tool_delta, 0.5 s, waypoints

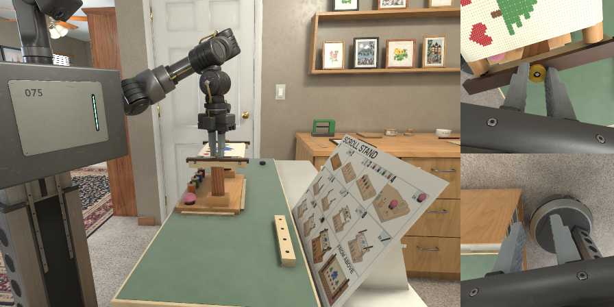R -377 135 168, 0 100 0, -99 0 -12, 31. L -43 188 764, 0 100 0, 82 0 -57, 20. Base. Camera 399, 0 24 97, 100 1 0

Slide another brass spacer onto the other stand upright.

R500500500 L500500505500500500480 B500500500
